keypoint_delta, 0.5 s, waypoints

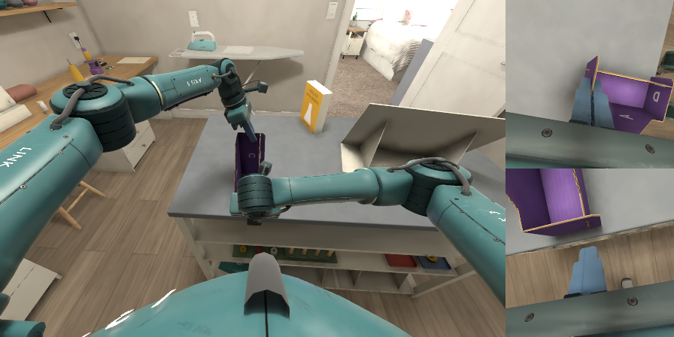R 7 460 296, 1 91 42, 100 1 -6, 0. L 1 363 513, 38 92 -3, -8 0 -100, 1. Base. Head 3 45. Camera 538, 0 70 71, 100 0 0

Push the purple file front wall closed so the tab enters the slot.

R500501501495499499504499499 L500505501499500483501500517 B500500500 E500500
